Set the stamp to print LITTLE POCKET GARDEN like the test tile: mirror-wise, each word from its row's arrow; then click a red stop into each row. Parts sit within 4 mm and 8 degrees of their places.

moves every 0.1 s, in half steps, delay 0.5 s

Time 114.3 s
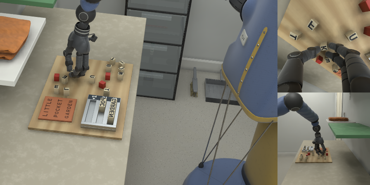C537 R461776639483598494561506421019t500478676i515524679m485517676e516653738

R501470498502500494500
R499486497505500489500
R499498497507500483500
R499500496507500479500
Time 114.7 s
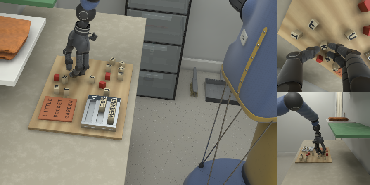C537 R461773639483598494561506421023t500476676i515523678m485521677e516652738

R501500496505500483500
R503500499504500489500
R504500499504500493500
R503498499
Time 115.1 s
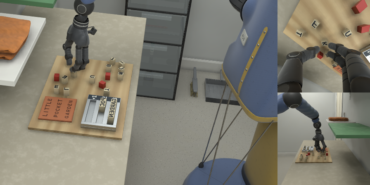C537 R461768639487599495562505421024t500476676i515523678m485522678e517648736

R501496498500500500500
hold
hold
R503502499500502500500
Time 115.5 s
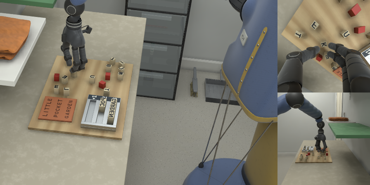C537 R461769639499600499562500422024t500476676i515523678m485522678e514648730

R501510498500508500500
R501516498502508501500
R501520498502506501500
R503520499
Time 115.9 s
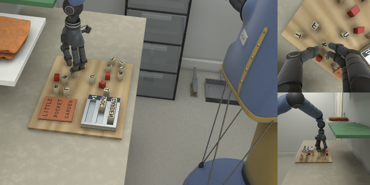C537 R461769639500600500562500422024t500476676i515523678m485522678e514648729

R503518499
R503510499
hold
hold
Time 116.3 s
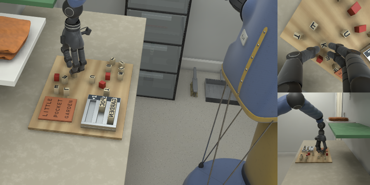C537 R461771639500600500559500419024t500476676i515523678m485522678e513650729

hold
Rt500504500i500495500m500496500
hold
Rt500504500m500496500
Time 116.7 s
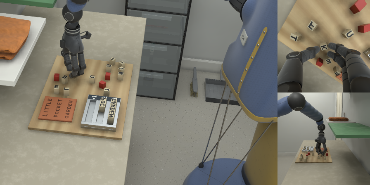C537 R461775639500600500558500419024t500476676i515523678m485522678e512652728

Rt500501500i500499500m500499500
Rt500503499i500498499m500499499
Rt500505498i500495498m500497499
Rt500506498m500496499
Rt500506498i500494498m500496499
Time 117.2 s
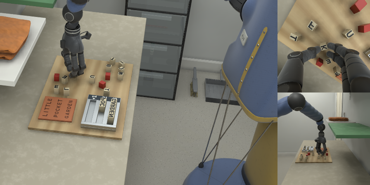C537 R461775639500600500558500419017t500479676i515520678m485519678e512652728

R503486499i500493498e502494501
R503470499e506486502
R504452493m500499500e508478500
R508440488500498500500m500499500e510472495
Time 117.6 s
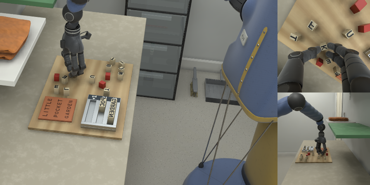C537 R461775639500600500558500419015t500481676i515519678m485517677e512652728

R518444468499494497500e504474480
R530464444500488494500e493484460
R543484415500480492500e484494438
R554494393499474491500e479498420
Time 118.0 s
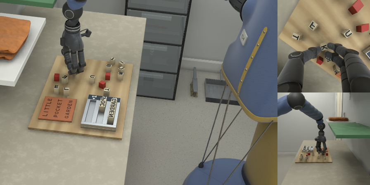C537 R461771639500600500558500419012t500482676i515519678m485514676e513650728

R561498383497472489500e479500412
R565498380497472489500e480504410
R565498380497472489500e481508406
R563500379495472488500e483510405
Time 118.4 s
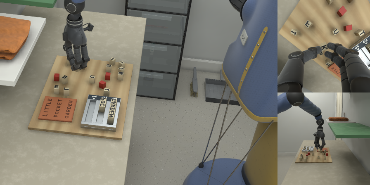C537 R465762631503600500563498422012t500482676i515519678m485513676e514645724

R558502386495474490500e487512412
R554506400495476490500e489516419
R543504423494482492500e494514439
R528502450495490494500
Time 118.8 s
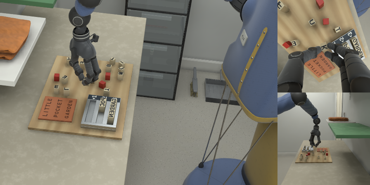C537 R478762606510599500577492437012t500482676i515519678m485513676e510643706

R514500475497494497500
R505498489498498499500
hold
R502498501
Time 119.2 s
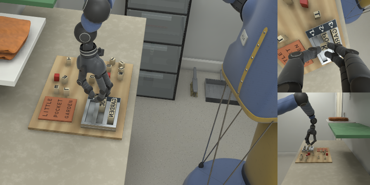C537 R490763584518598499587484453012t500482676i515519678m485513676e508645686

hold
hold
hold
hold
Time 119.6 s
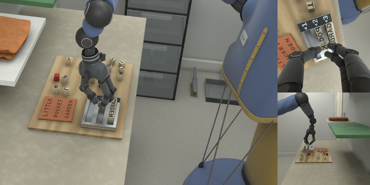C537 R492764579519598498588482456012t500482676i515519678m485513676e507646681

hold
R504504499502506501500
R504510499504510501500
R504518499504508501500
R503522499
R503520499
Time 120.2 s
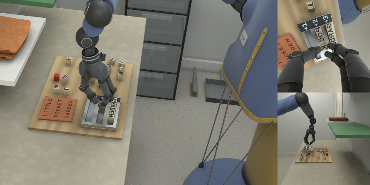C537 R492764579519598498588482456012t500482676i515519678m485513676e507646681

R502514501
R498508499i500492498
R496504501
R500502500501500504500
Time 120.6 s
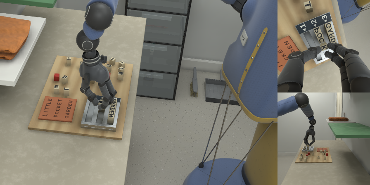C537 R493767579519598499586483451012t500482676i515519678m485513676e507647681

R506502500501500511500
R508502500500500513500
R510502501500500513500
hold
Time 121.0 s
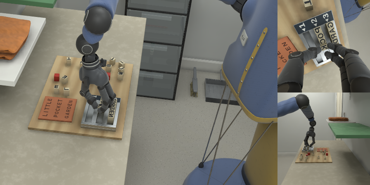C537 R492770579519598499586483451012t500482676i515519678m485513676e506650680

hold
hold
Rt500504499i500493498m500499500
Rt500501500i500498499m500499500
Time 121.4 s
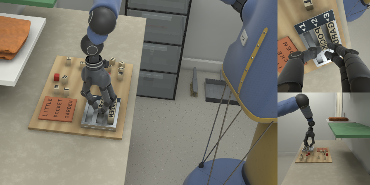C537 R493771579513599500587489451012t500482676i515519678m485513676e506649681

Rt500499500i500501500m500501500
Rt500498500i500502500m500503500
Rt500497500i500504500m500505500
Rt500497500
hold
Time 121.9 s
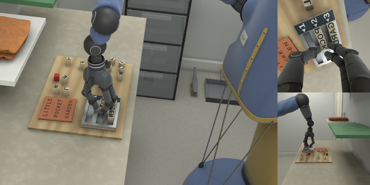C537 R493771580510599500587491451012t500482676i515519678m485513676e506649681

Ri500504500
R503496499i500504501
R503486499i500504501
R502472501i500504501
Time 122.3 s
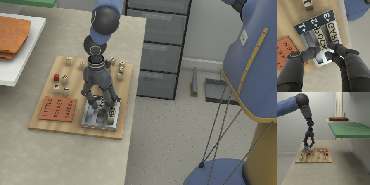C537 R493771580510599500587491451017t500479676i515521678m485516676e506649681

R499464504500494500500t500501500i500503501
R494466506499486502500t500499500i500499500m500503501e510474501
R481480515499470504500m500504501e510474503
R465492525498452506500e510476509
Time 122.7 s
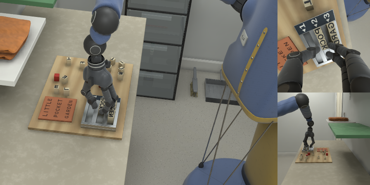C537 R493771580510599500587491451020t500478676i515523678m485518676e506649681

R451498537496432507500t500499500i500498499m500503501e510478516
R442496545495420509500e513472519
R440496546497414510500i500499500e514472517
R437496547499412510500e515472513
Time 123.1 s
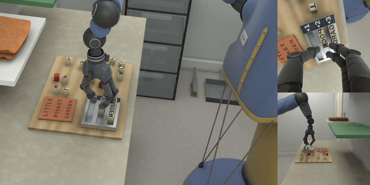C537 R491765581509600500590491458022t500478676i515525679m485519677e508644682

R437498547501412509500e515472511
R437496547501412509500e514472509
R437500547503410509500e513476506
R435504549503408509500e511480505
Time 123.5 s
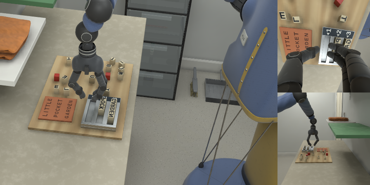C537 R480765589504600500600496508024t500476676i515523678m485522678e511638686

R440510546505414510500e497506516
R445514542505424510500e481538534
R461516532504444508500e474554538
R475514519503464503500e476552530
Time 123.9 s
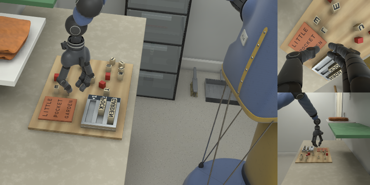C537 R466765600498600501575501567024t500476676i515523678m485522678e514631688

R489504507503480503500e485534516
hold
hold
hold
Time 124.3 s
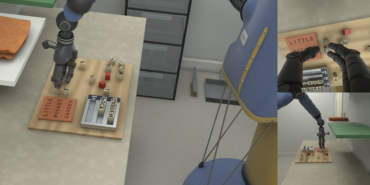C537 R453768609492600500524502597024t500476676i515523678m485522678e514631692

R499506502e491518501
R499514504e487530507
R501520503e483538507
R504522499e484538505
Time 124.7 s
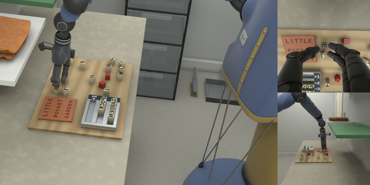C537 R451769611490600501512501599024t500476676i515523678m485522678e511638697

R503518497e487530500
R503514499
R503504499500500500500
hold
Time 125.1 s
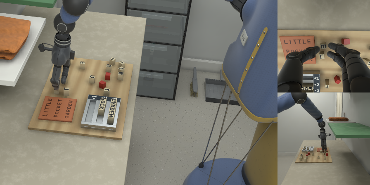C537 R450771612490600501512500599024t500476676i515523678m485522678e510640698

hold
hold
Rt500504501i500494500m500496501
hold
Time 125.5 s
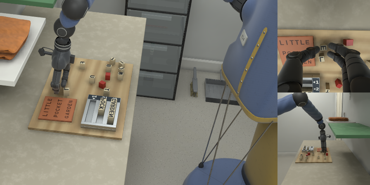C537 R450775612490600501512500599024t500476676i515523678m485522678e508645699

Rt500504500m500495500
Ri500498499m500498499
Rt500505498i500496498m500497498
Rt500507497i500494497m500496498
R503488499
R503472499t500506498i500493498m500496499
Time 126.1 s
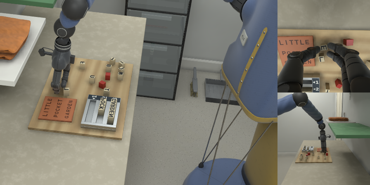C537 R451775612491600501512500599018t500479677i515519678m485520679e508645699

R505452497500504500500i500492498
R509438492501508498500
R520444481499522496500
R538464466498542493500
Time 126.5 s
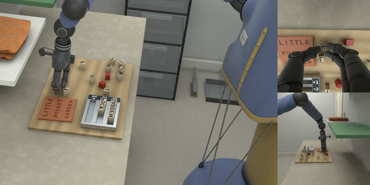C537 R451775612491600501512500599014t500481676i515519678m485516677e508645699

R555484450499562489500
R568494435502578488500e485524447
R577498428504588487500e484528438
R579498426507592485500e482536438
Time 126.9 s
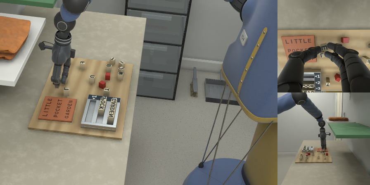C537 R451767611491600501515500599011t500482676i515519678m485513676e510641699

R579498426509594486500e483540440
R579500426510594486500e484542436
R576502429514590490500e489534434
R571504434516582490500e503502430
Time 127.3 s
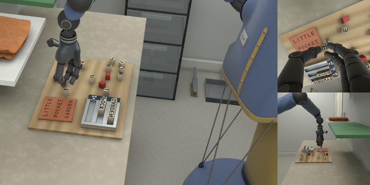C537 R462763602498600503554499584011t500482676i515519678m485512676e509643693

R561504444513570491500e514476433
R544502459510548495500e516472448
R526500477506528495500e512480468
R509500490503514497500e506492487
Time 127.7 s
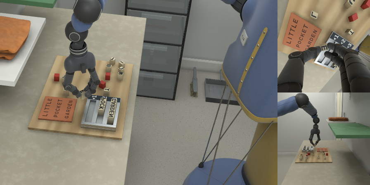C537 R478763586511599506594488531011t500482676i515519678m485512676e506649681

hold
hold
hold
R502498501502506501500e504492493
